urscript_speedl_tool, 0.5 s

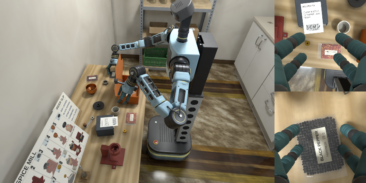R -212 1035 1279, -10 86 -51, -98 0 20, 58, tips 19 -37 131, 19 37 131, -19 37 131, -19 -37 131. L -90 791 744, -42 91 0, 0 0 100, 43, tips 19 30 131, 19 -30 131, -19 -31 131, -19 30 131. Base. Camera 1862, 0 70 71, 100 0 0

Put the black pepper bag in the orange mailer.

speedl(in_tool([-0.001, 0.000, -0.001, 0.00, 0.00, 0.00]), a=5) # right
rq_move(147) # right
set_thumb([0.000, 0.010, 0.000]) # right
set_index([0.000, -0.011, 0.000]) # right
set_middle([0.000, -0.011, 0.000]) # right
set_ring([0.000, 0.009, 0.000]) # right
speedl(in_tool([0.000, 0.000, 0.000, 0.00, 0.00, 0.00]), a=5) # left
rq_move(155) # left
set_thumb([0.000, 0.000, 0.000]) # left
set_index([0.000, 0.000, 0.000]) # left
set_middle([0.000, 0.000, 0.000]) # left
set_ring([0.000, 0.000, 0.000]) # left
set_base([0.000, 0.000, 0.000])
